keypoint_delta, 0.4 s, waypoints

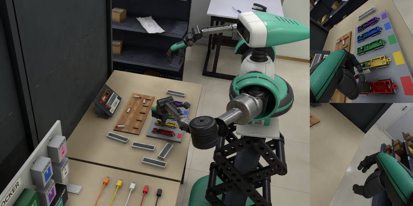R 177 990 1849, 0 100 -1, -97 0 23, 40, tips 15 20 125, 24 75 126, 7 75 125, -10 41 66, -21 39 60. L 94 1064 1342, -1 100 0, 13 0 -99, 0, tips 17 -35 106, 19 -56 108, 6 -44 65, -10 -42 58, -22 -41 52. Base. Camera 1946, 3 57 82, 100 -6 0

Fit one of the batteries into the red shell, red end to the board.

R500500500500500500500500500t500500500i500500500m500499501r500500500l500500500 L521508465496500497509500505t500496498i500504498m500500500r500500500l501501500 B500500500
